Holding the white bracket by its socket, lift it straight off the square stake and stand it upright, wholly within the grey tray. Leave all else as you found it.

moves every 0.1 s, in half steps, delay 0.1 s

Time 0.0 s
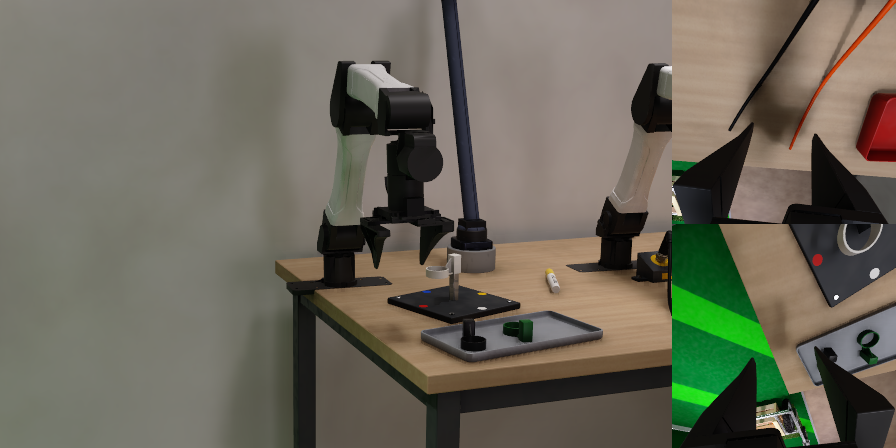C511 R524602679501600501597499526075 L666604718499600500596501527075

hold
R506498510498510500500
R518494526494524502496
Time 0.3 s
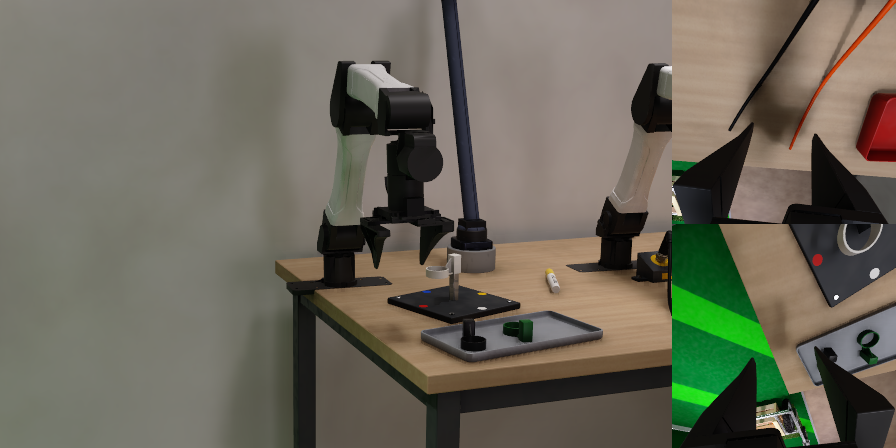C511 R525602679501600501597499526071 L666604718499600500596501527075

R534490550490546504500
R549486574486568506491
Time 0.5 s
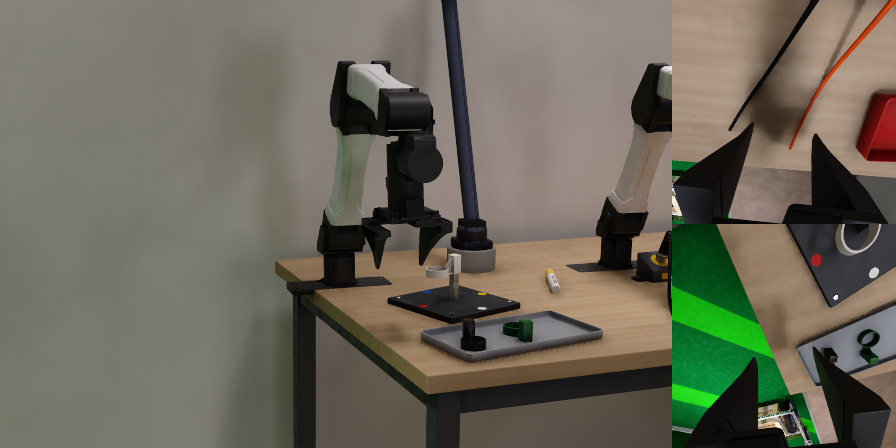C511 R526603682500600502598500519062 L666604718499600500596501527075

R563478588480586508500
R571476593476600510491
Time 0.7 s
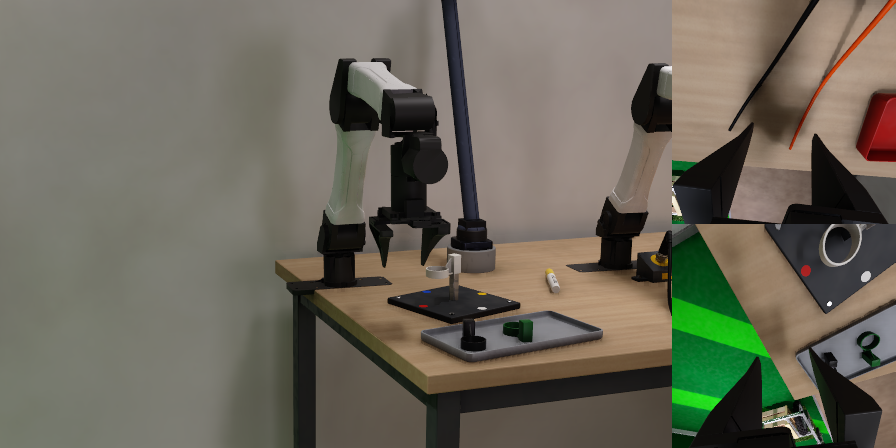C511 R530602689498600499600502505054 L666604718499600500596501527075

R569482597478610512500
R567488603480616514493
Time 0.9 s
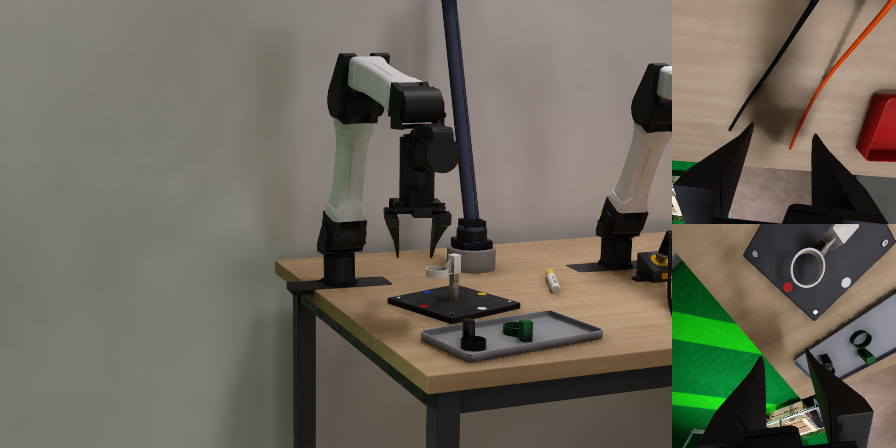C511 R534600694496600497600503491053 L666604718499600500596501527075

R565496607482620514500
R565500607480622514500
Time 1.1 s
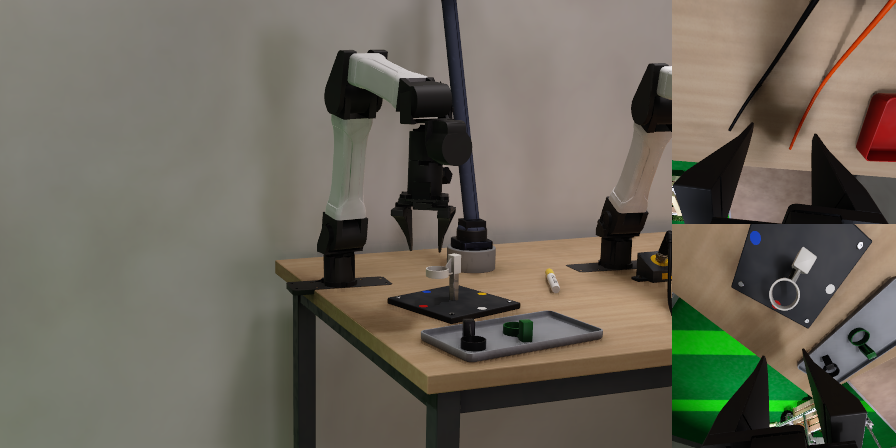C511 R539600701493600494595505471046 L666604718499600500596501527075

R557502598482616514500
R545506584484604512500
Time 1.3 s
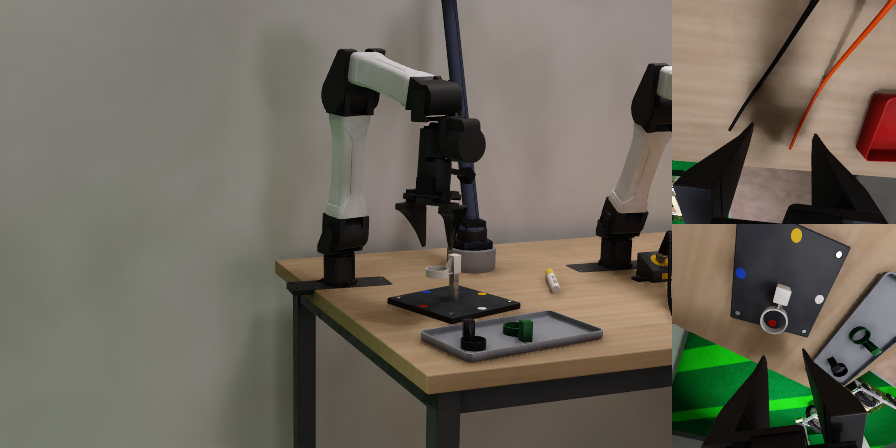C511 R544600709489599493587506451046 L666604718499600500596501527075

R532508562486588510500
R518508544488568508500
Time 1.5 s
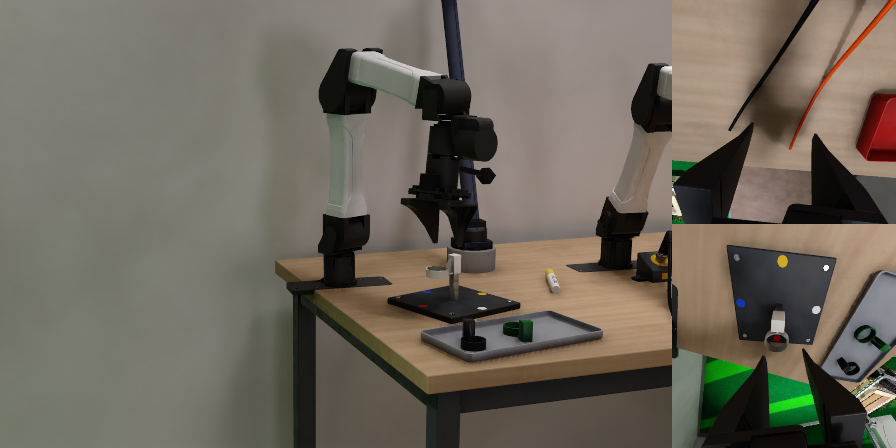C511 R548601714486599493576506436046 L666604718499600500596501527075

R508506528490550506500
R504502518
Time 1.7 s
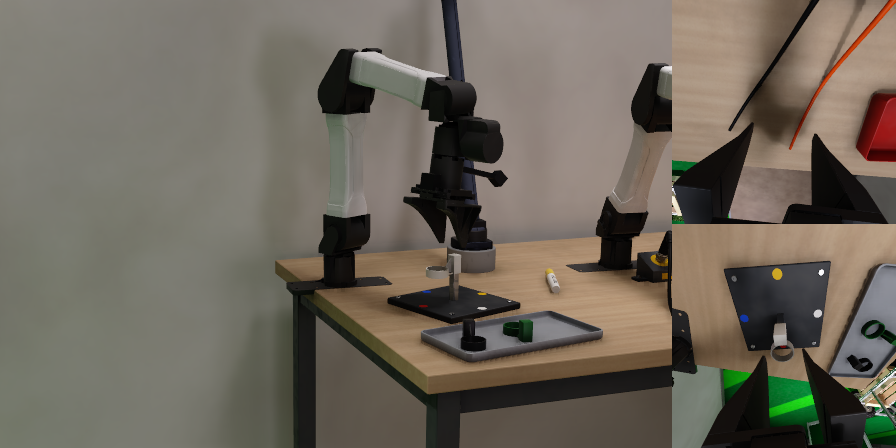C511 R549602717484598493568506427046 L666604718499600500596501527075

R500500510
hold
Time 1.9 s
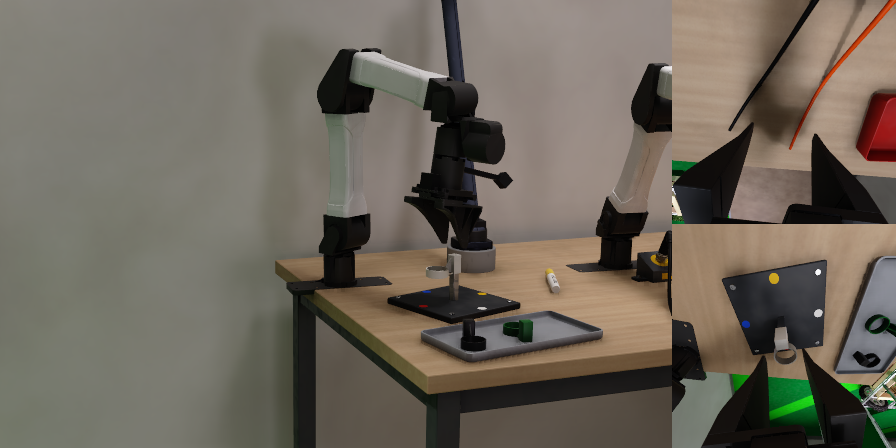C511 R550602717483598493563505423046 L666604718499600500596501527075

hold
hold
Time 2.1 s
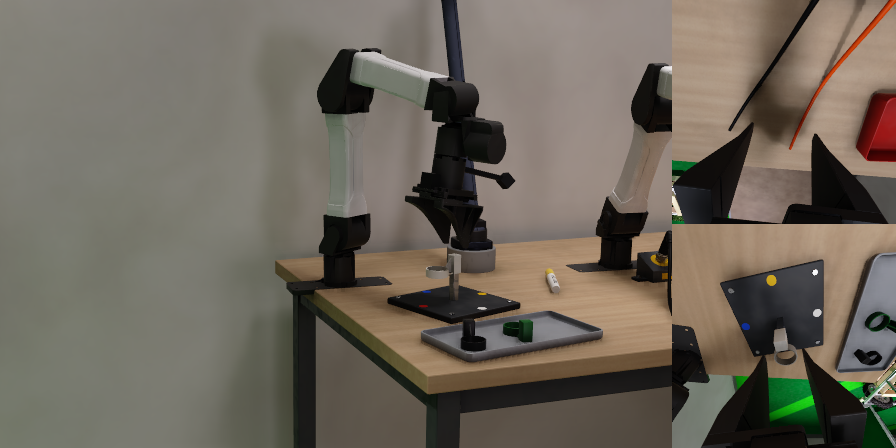C511 R550602717483598493562505421046 L666604718499600500596501527075

R492502506
R494516504498504502500
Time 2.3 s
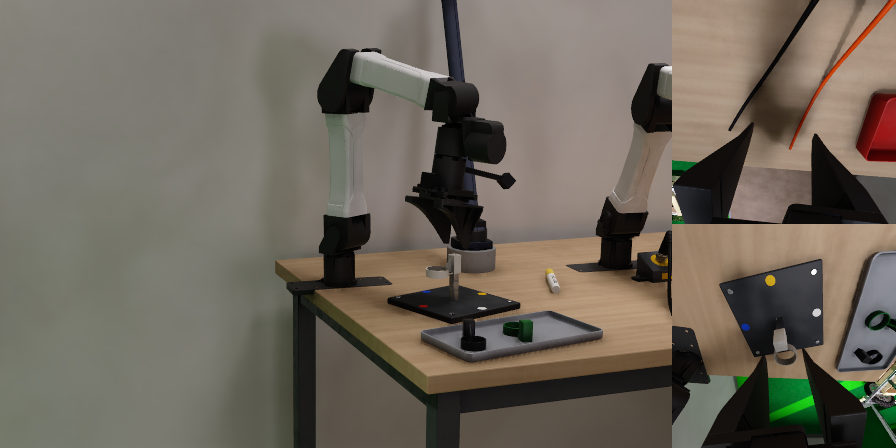C511 R550602717483598493561505421046 L666604718499600500596501527075

R496532502496504500500
R496546500
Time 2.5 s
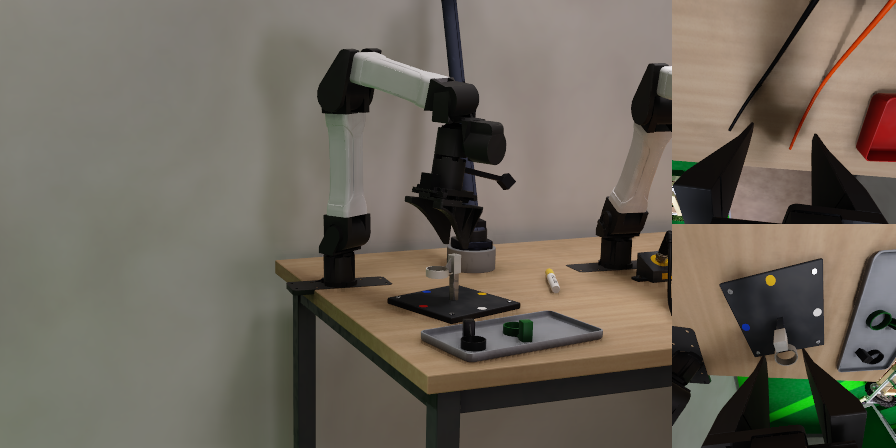C511 R550603718482598494561506421046 L666604718499600500596501527075

R500552496492504498500
R504546492492504496500
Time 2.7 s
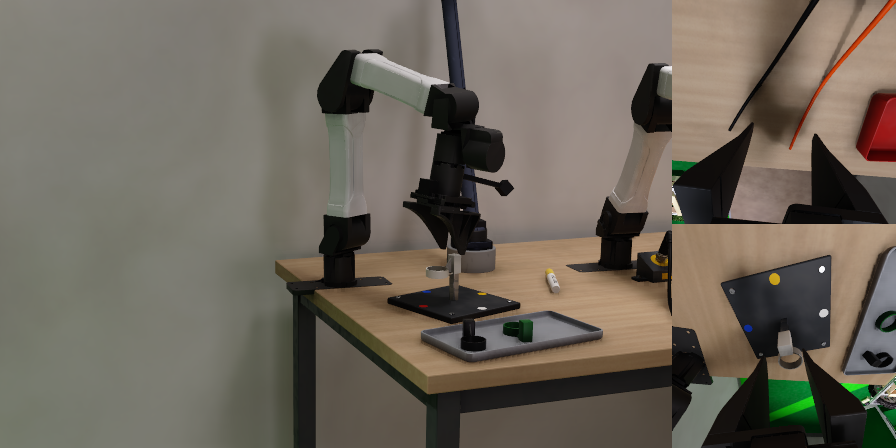C511 R549608719481598495560508420046 L666604718499600500596501527075

R508538488
R508528488
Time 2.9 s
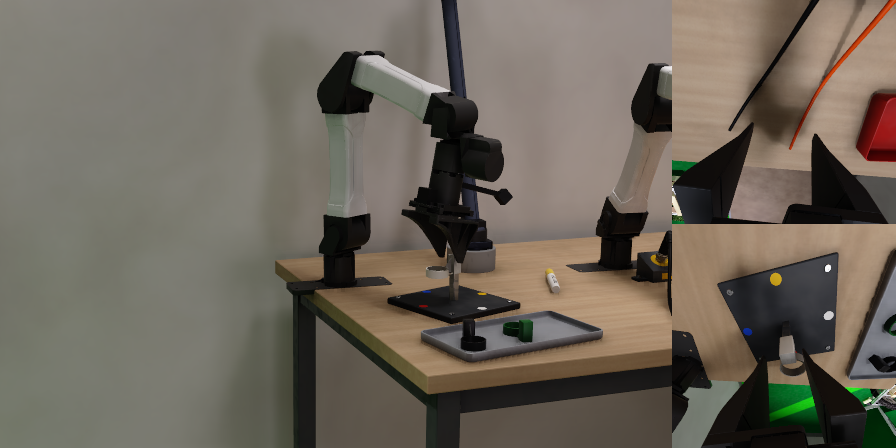C511 R549610718481598494560507420046 L666604718499600500596501527075

R508522488492502496500
hold
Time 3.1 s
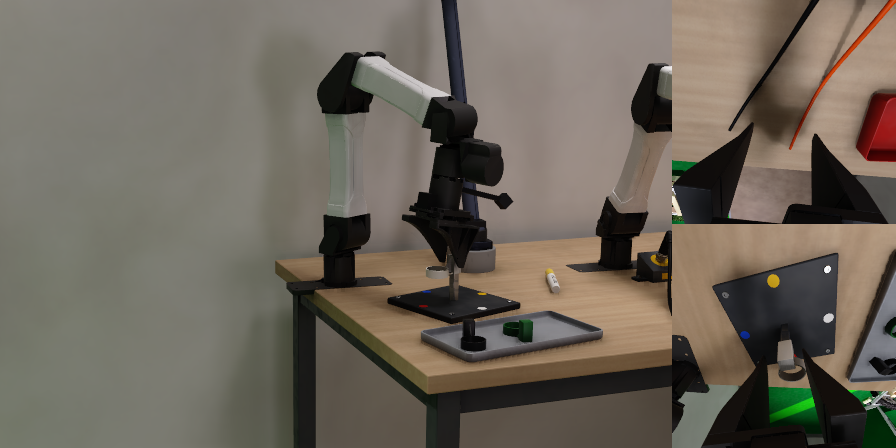C511 R549611718482598494560506420046 L666604718499600500596501527075

hold
hold
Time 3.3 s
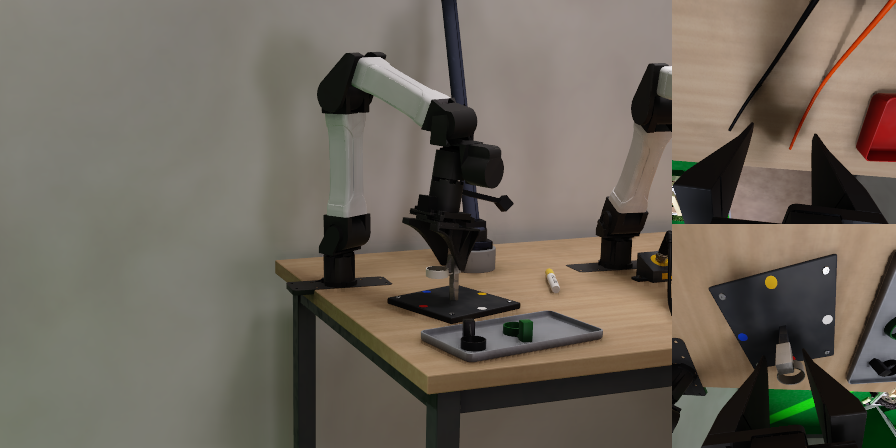C511 R550612718483598493560505420046 L666604718499600500596501527075

R500506496496502500460
R498506498496502500460
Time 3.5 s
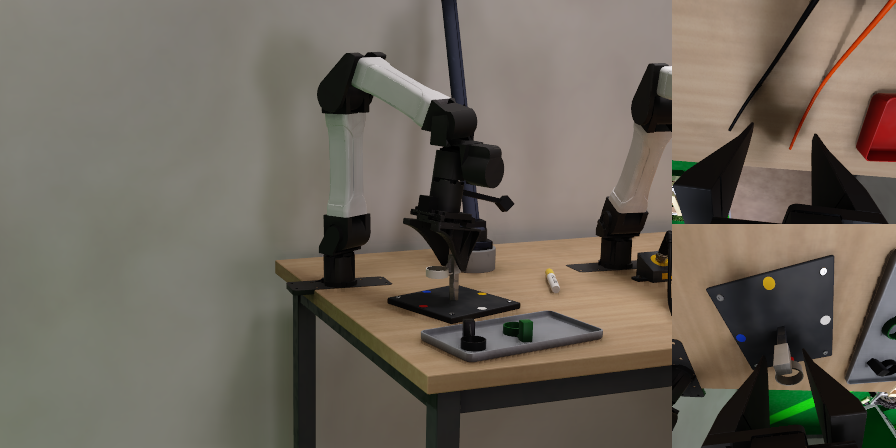C511 R550612717483598492560504420039 L666604718499600500596501527075

R498506498498502502461
hold
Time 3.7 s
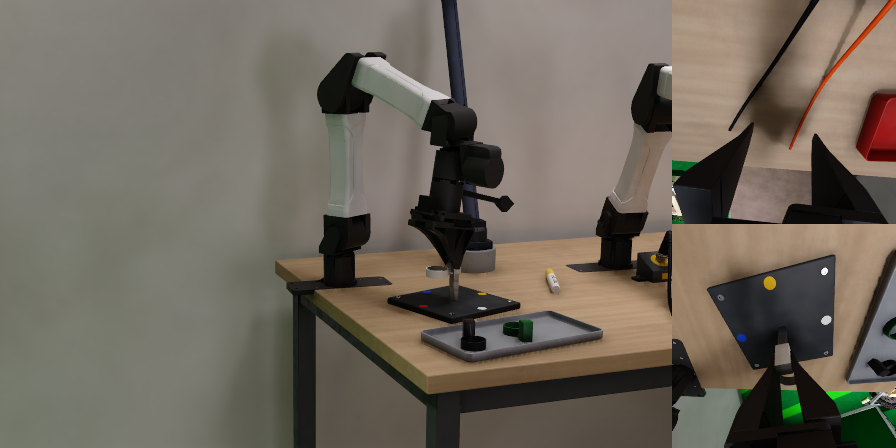C511 R550612718483598493560505420017 L666604718499600500596501527075

R500504496496502500500
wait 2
R502490498
R502476498
R502462498
R502446498
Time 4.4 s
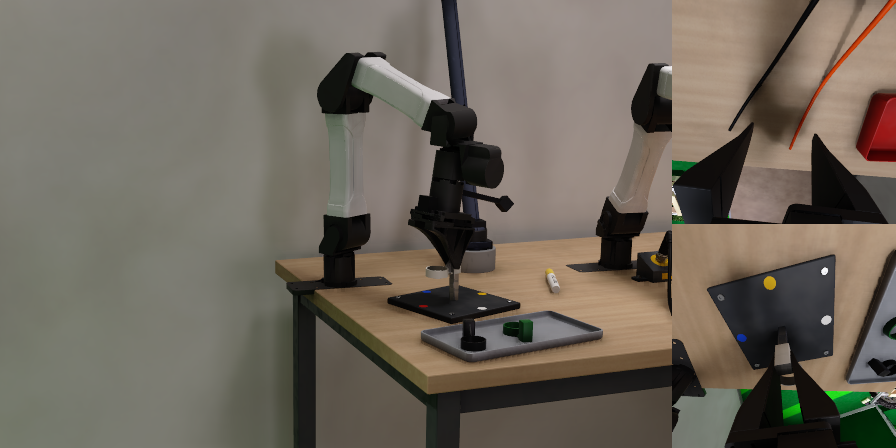C511 R550612718482598493560505420017 L666604718499600500596501527075

R502430498
R506422494498498498500
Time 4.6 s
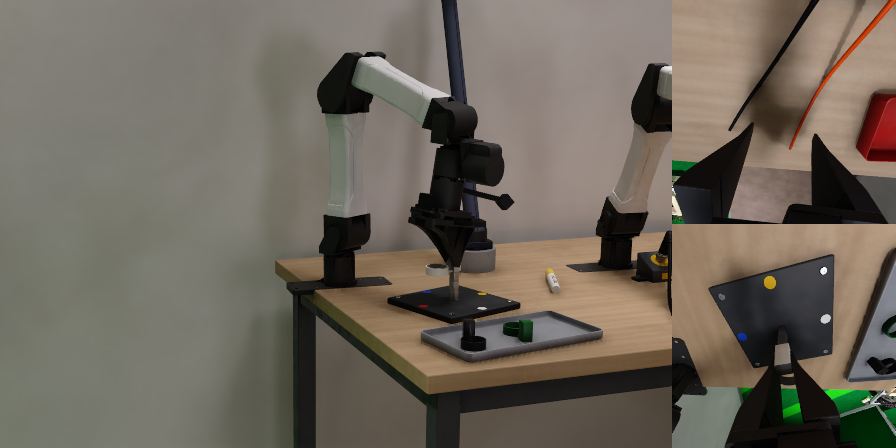C511 R550609718482598493559505420017 L666604718499600500596501527075

R520424478500488498500
R538432458502474500500
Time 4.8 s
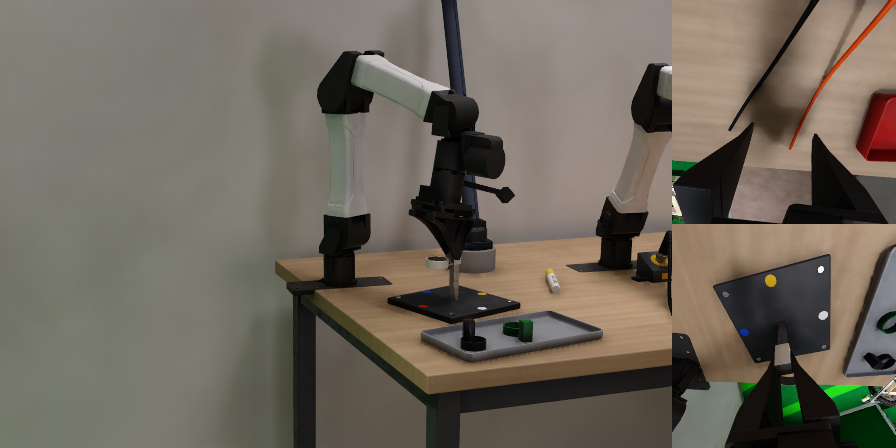C511 R550604717482598493560505420017 L666604718499600500596501527075

R565456428502458500500
R581488409506442504500
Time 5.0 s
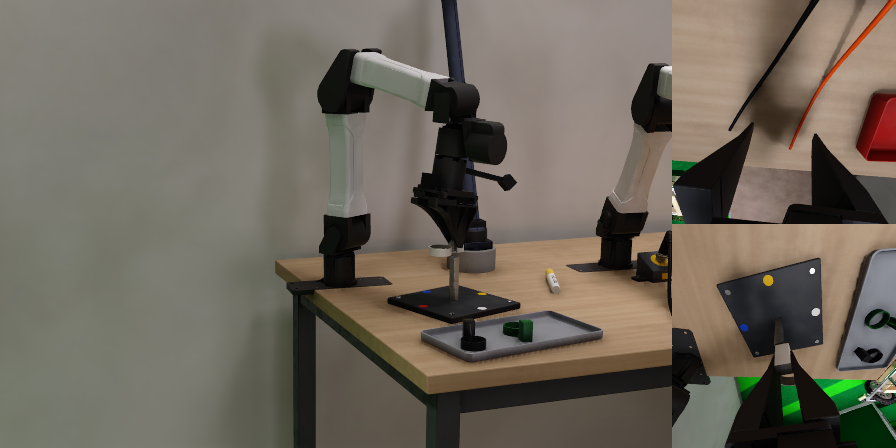C511 R553599715485598490562502422017 L666604718499600500596501527075

R587510397508430506500
R589520393508424506500
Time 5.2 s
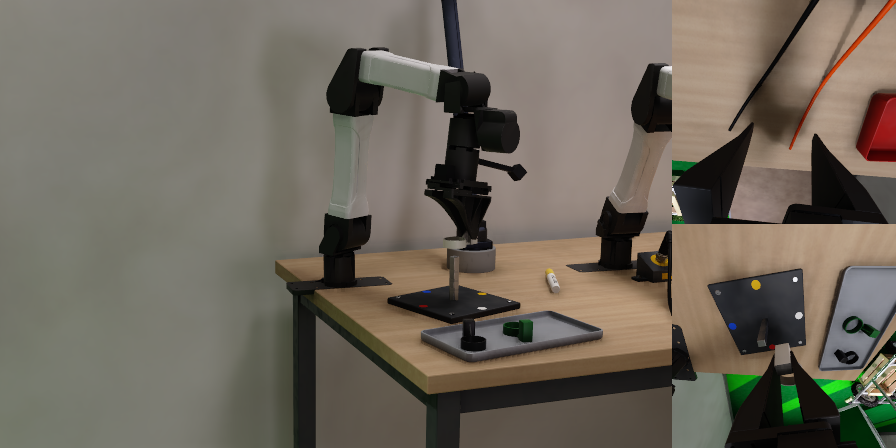C511 R559598709486598489570503428017 L666604718499600500596501526075

R593528391506418502500
R595540395506414500500
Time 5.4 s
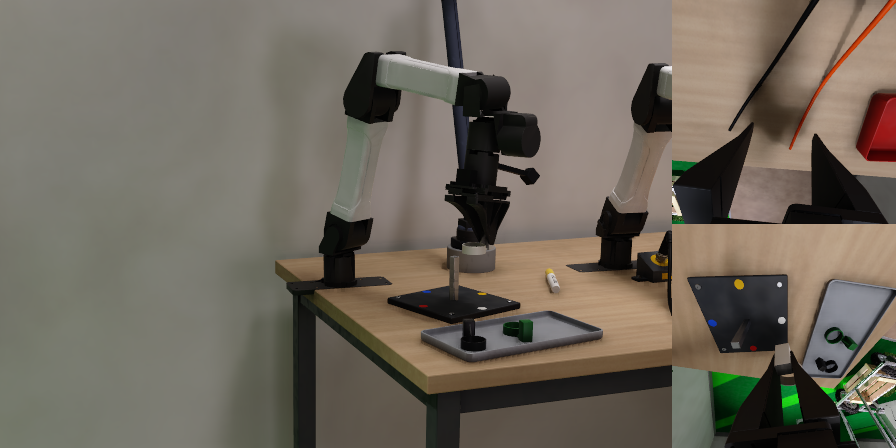C511 R566599701487598488579504439017 L666604718499600500596501527075

R589562403506412500500
R583584409508412502500
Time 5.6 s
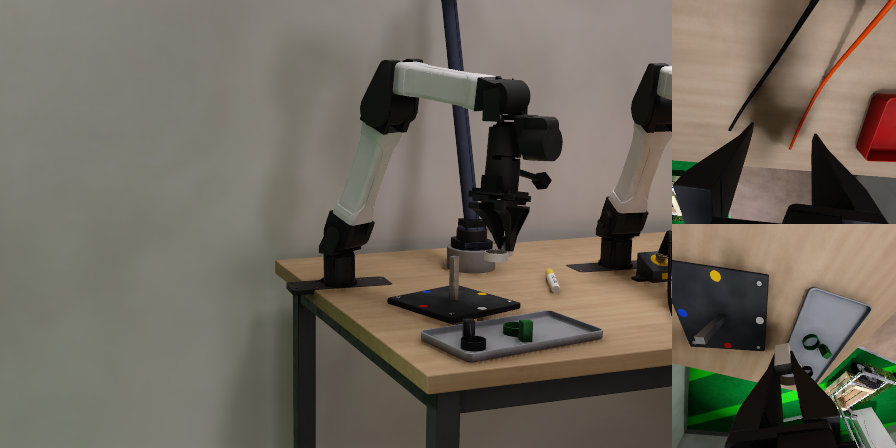C511 R575601691490598485590502457017 L666604718499600500596501527075

R573604421508414502500
R565612432506420500500
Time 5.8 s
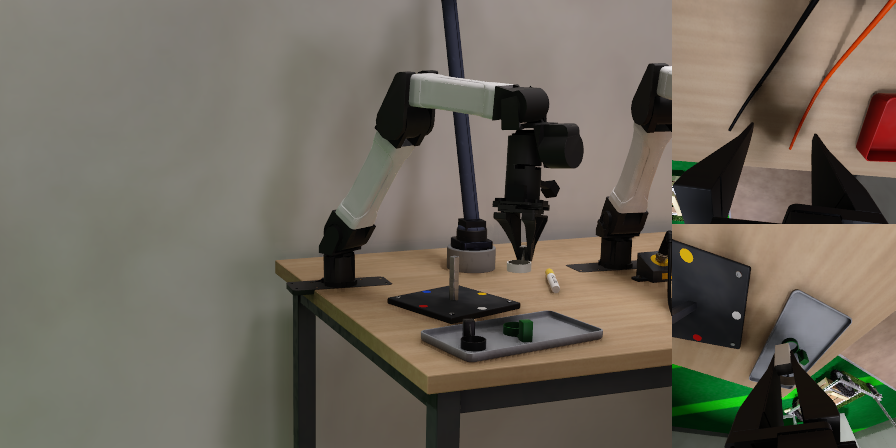C511 R580607685491599486596504473017 L666604718499600500596501527075

R546604450504434498500
R528592468506450500500
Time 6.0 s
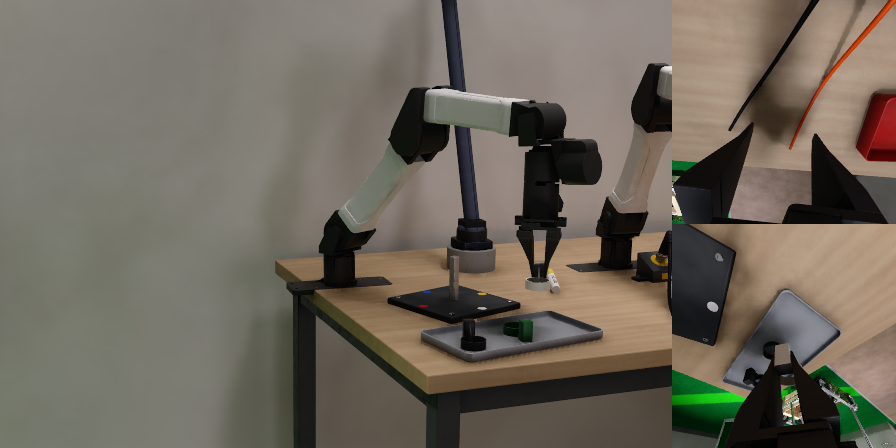C511 R583612682493599486599504484017 L666604718499600500596501527075

R514572482
R506552488
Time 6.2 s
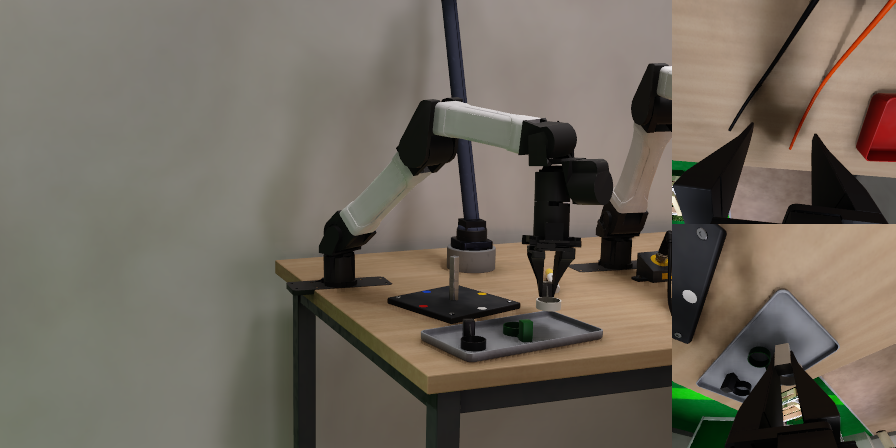C511 R585618680494599486600505495017 L666604718499600500596501527075

R504536490
hold
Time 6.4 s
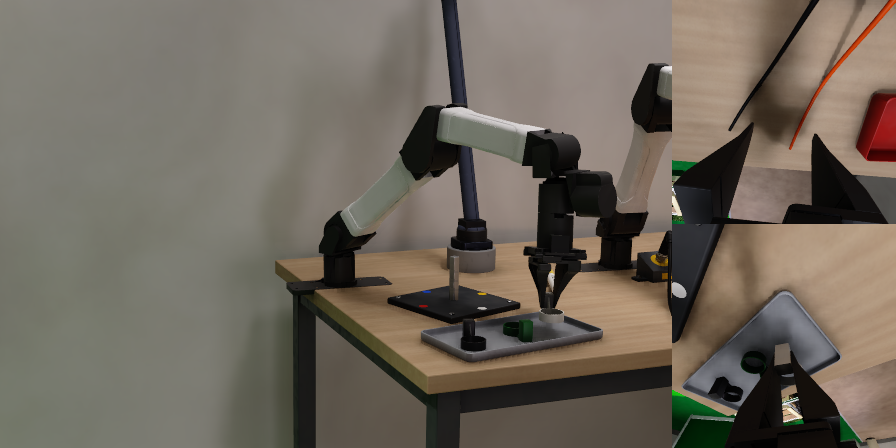C511 R586620679495599486600505501017 L666604718499600500596501527075

hold
R498524498
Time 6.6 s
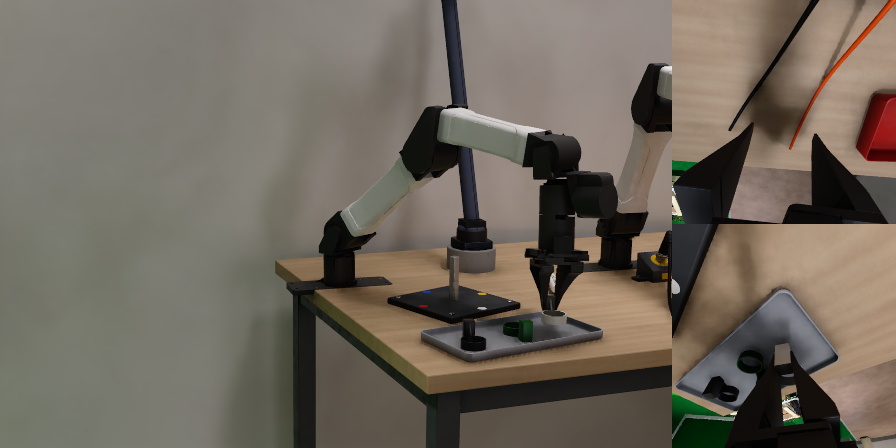C511 R586620679496599485600504502017 L666604718499600500596501527075

R498522498504498500500
R500518498500498498500
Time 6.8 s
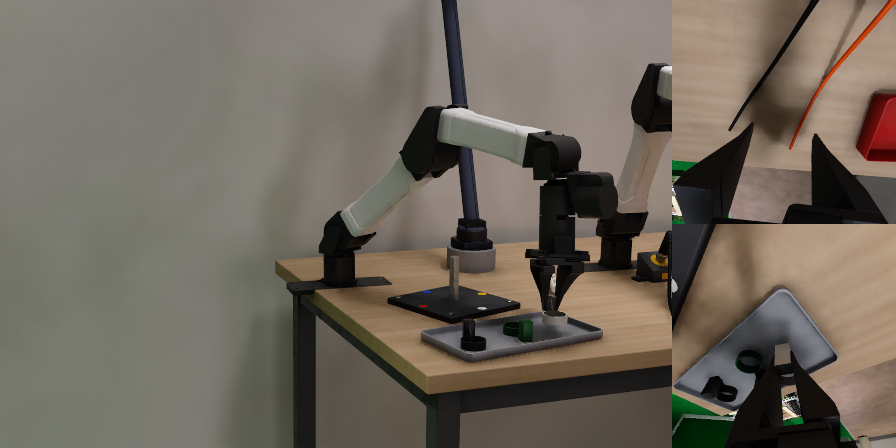C511 R586620679496599485600504502017 L666604718499600500596501527075

R504516498496498494500
R504520498
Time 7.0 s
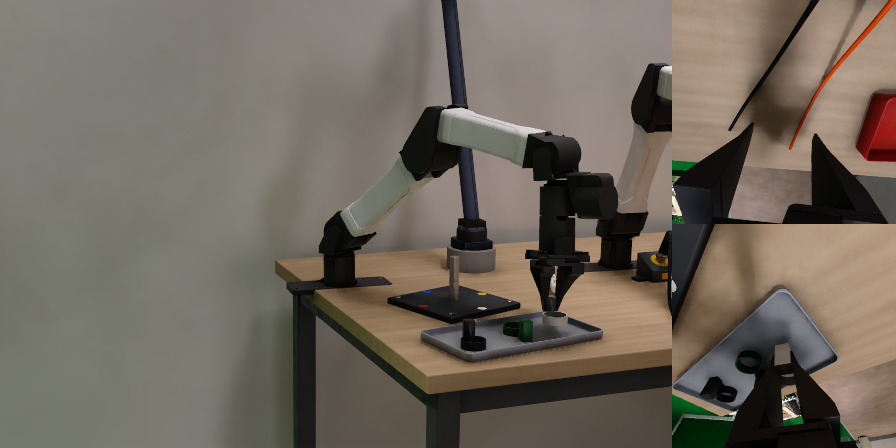C511 R586622679496599485600504502017 L666604718499600500596501527075

R506518496494498492500
R510504492
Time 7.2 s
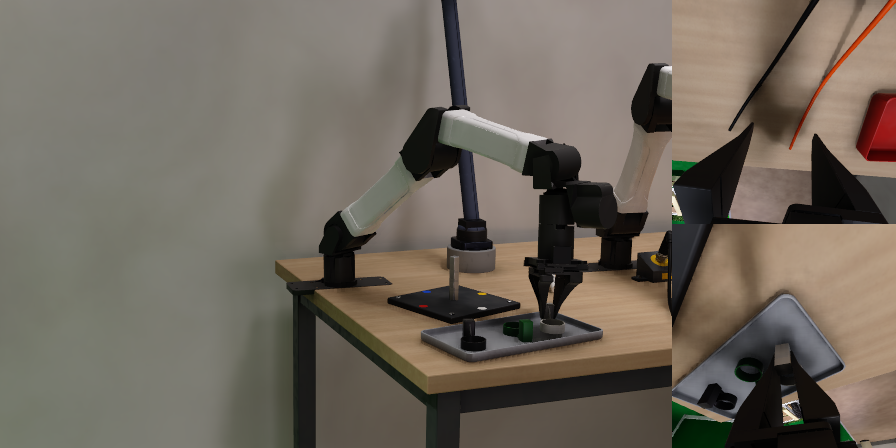C511 R585626680494599487600506502017 L666604718499600500596501527075

R514494488
hold
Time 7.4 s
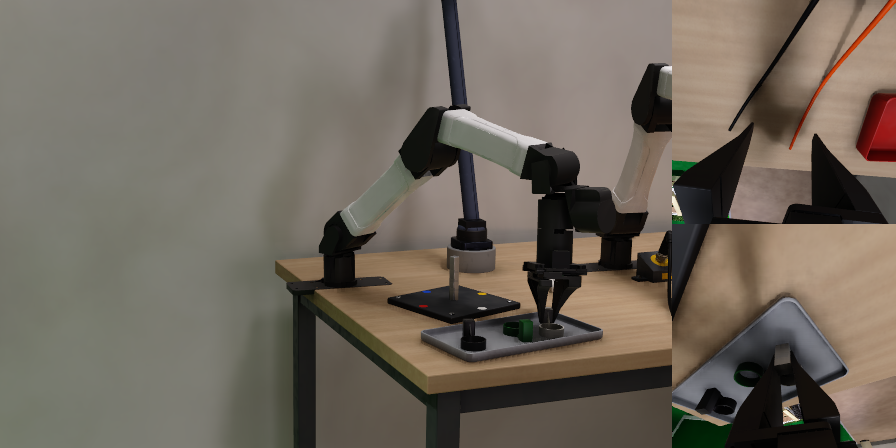C511 R585626680496599485600504502017 L666604718499600500596501527075

hold
hold
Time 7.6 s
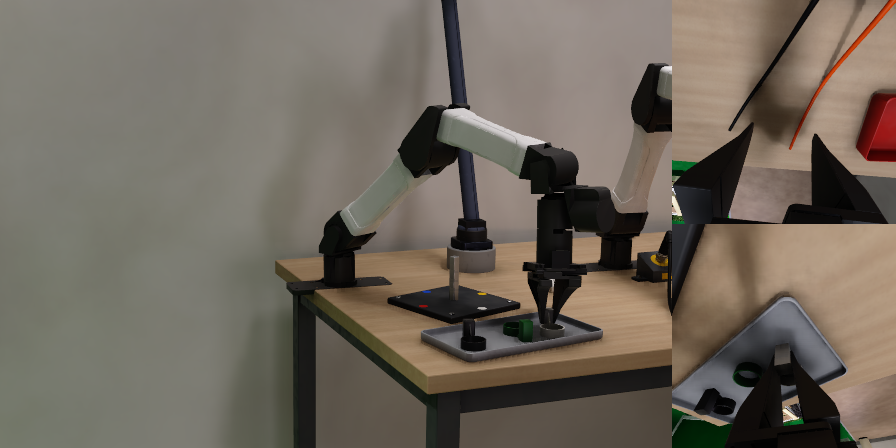C511 R586626680496599485600504502017 L666604718499600500596501527075

R508496492
R508498492
hold
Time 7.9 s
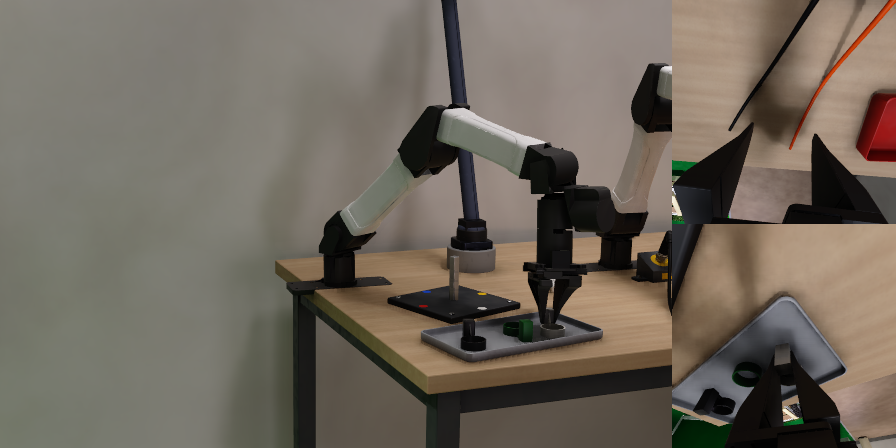C511 R586626680497599485600504502017 L666604718499600500596501527075

hold
R500500500500500500500
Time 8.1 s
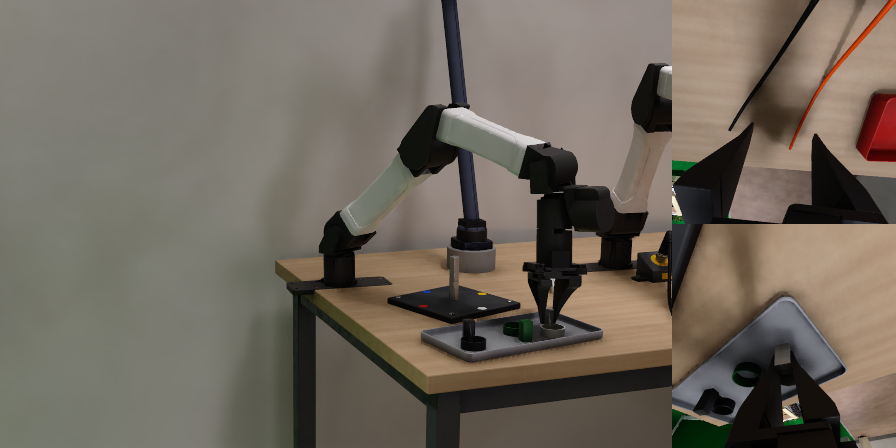C511 R586626680497599485600504502017 L666604718499600500596501527075

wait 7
R500500500500500500530
hold
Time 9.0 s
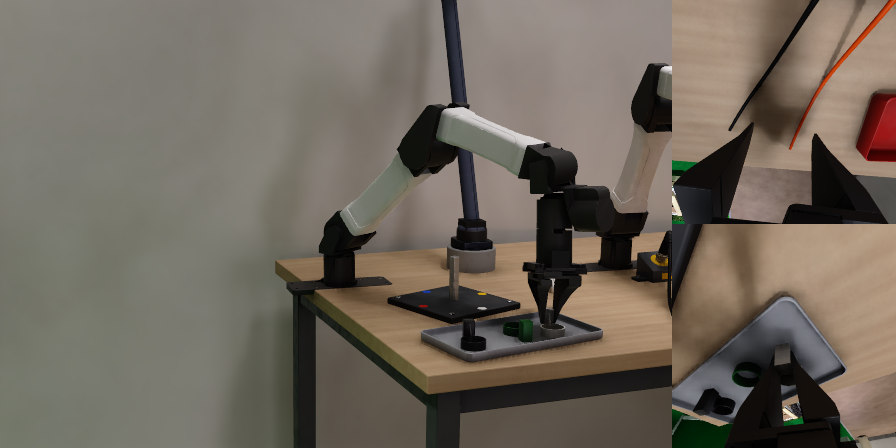C511 R586626680497599485600504502032 L666604718499600500596501527075

hold
hold
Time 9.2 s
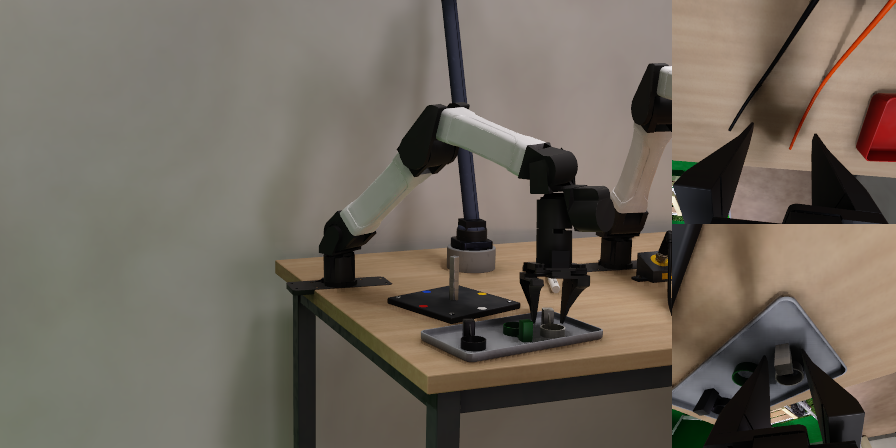C511 R586626680497599484600504502047 L666604718499600500596501527075

R500496500
R500480500
R498454502500498500507
R496408504498498496500
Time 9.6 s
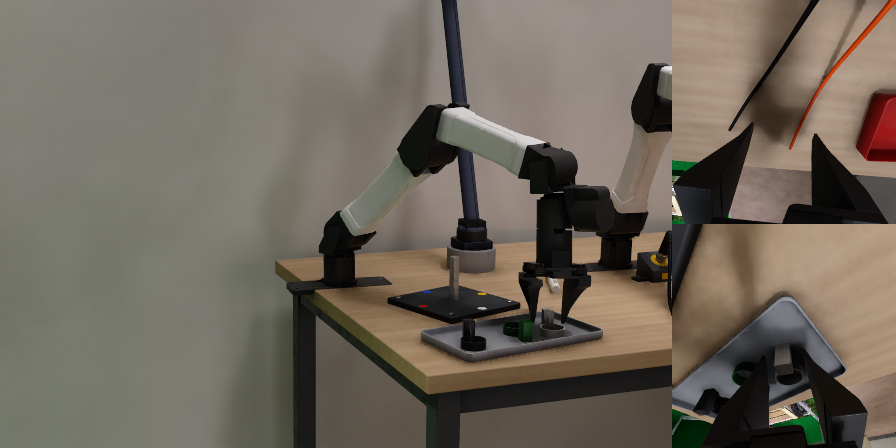C511 R586626680497599485600504502047 L666604718499600500596501527075

R492364510494498492522
R472350530496498494500
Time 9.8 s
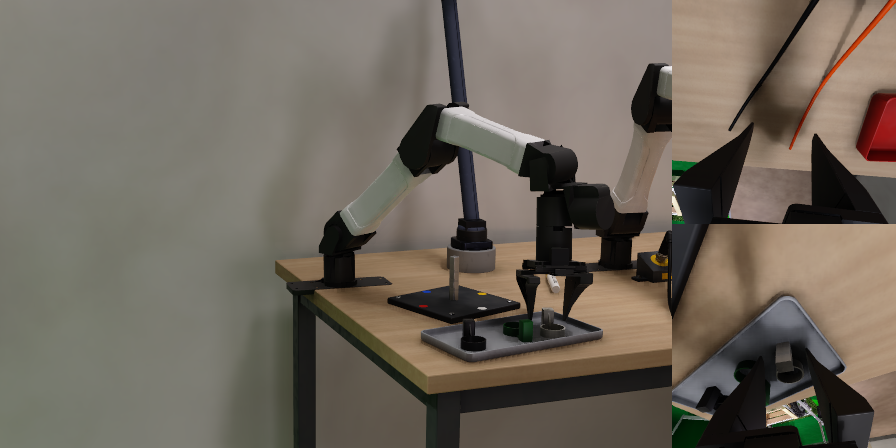C511 R586621679497599484600503502071 L666604718499600500596501527075

R450350554500498498504
R433366567502498502500
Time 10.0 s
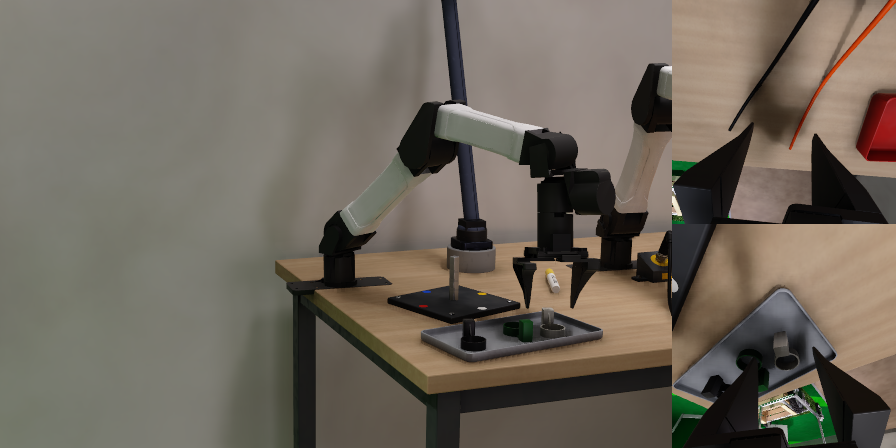C511 R586616680498599483600502502075 L666604718499600500596501527075

R431394569504500504500
R442434560
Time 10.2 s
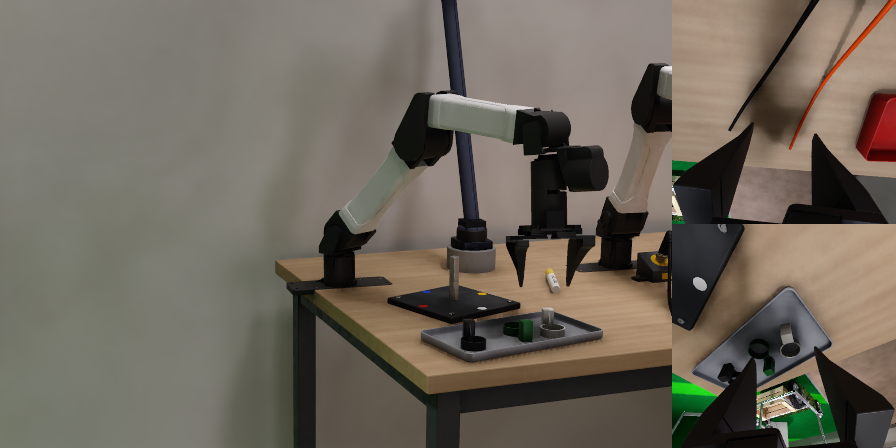C511 R582606683500598482600501502075 L666604718499600500596501527075

R458470546508500508500
hold
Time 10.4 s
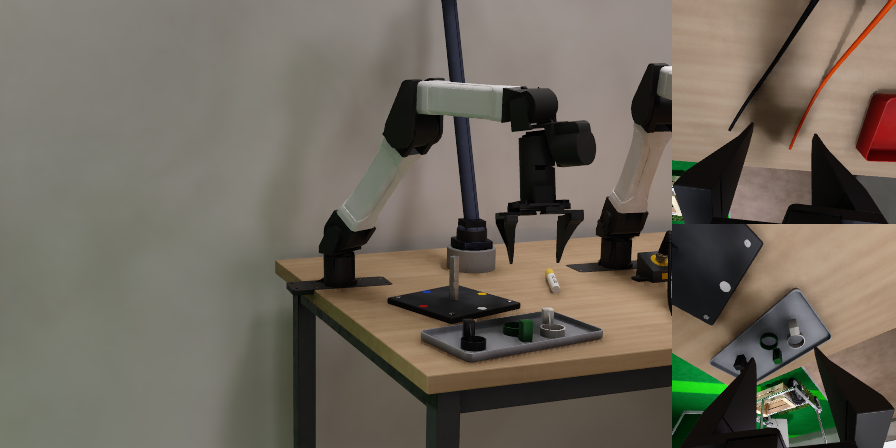C511 R577600688498599483600502502075 L666604718499600500596501527075

hold
hold
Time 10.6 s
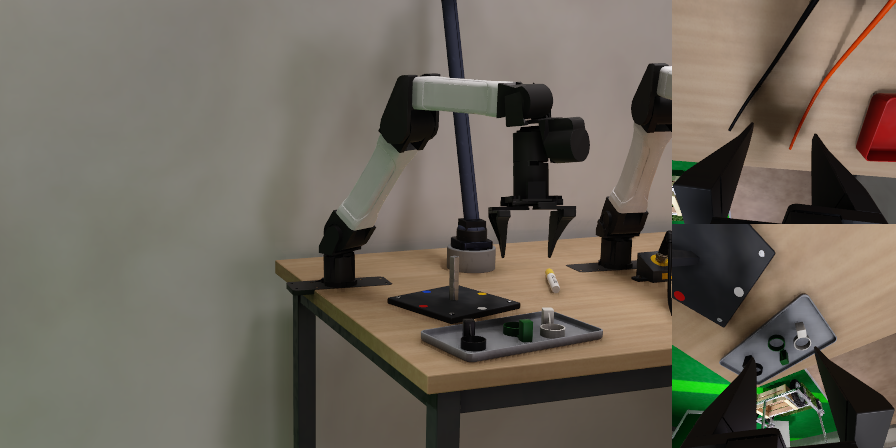C511 R577601688497599484600503502075 L666604718499600500596501527075

hold
hold
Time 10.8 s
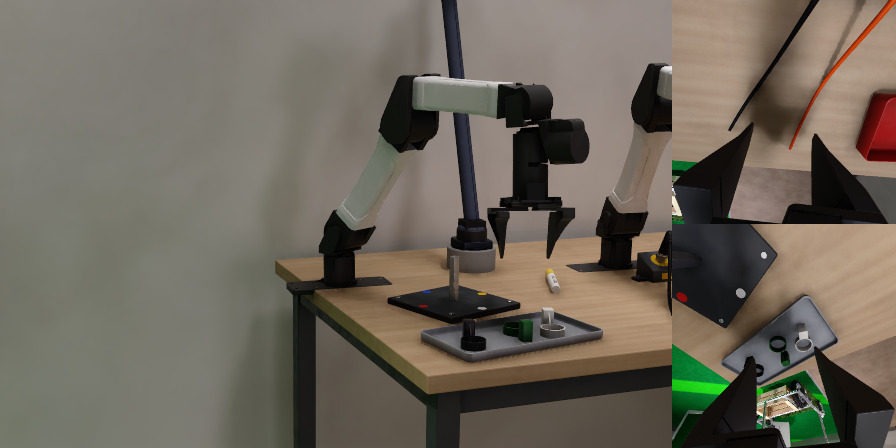C511 R577601688497599484600503502075 L666604718499600500596501527075

hold
hold
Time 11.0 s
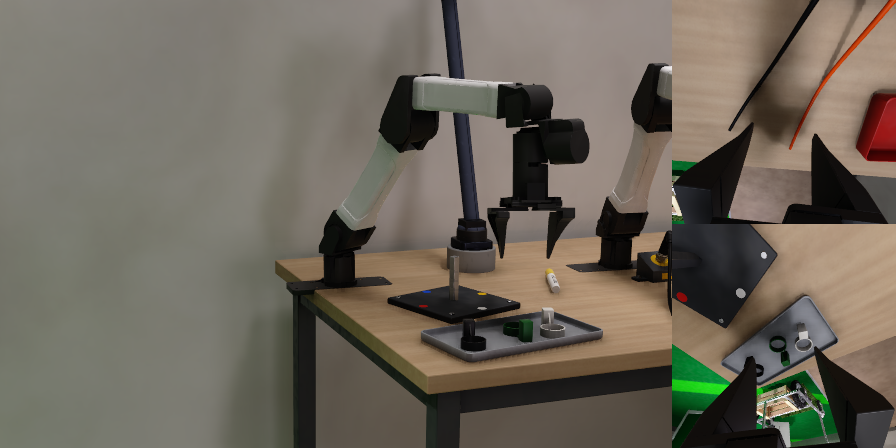C511 R577601688497599484600503502075 L666604718499600500596501527075

hold
hold
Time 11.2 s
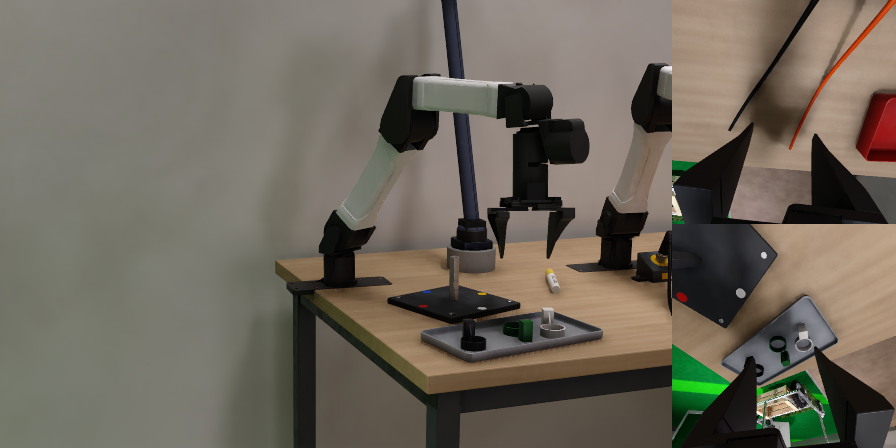C511 R577601688497599484600503502075 L666604718499600500596501527075

hold
hold
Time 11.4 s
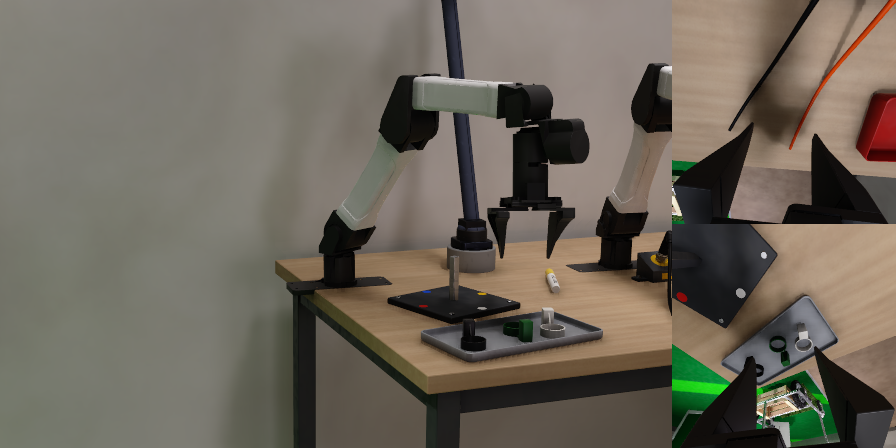C511 R577601688497599484600503502075 L666604718499600500596501527075

done
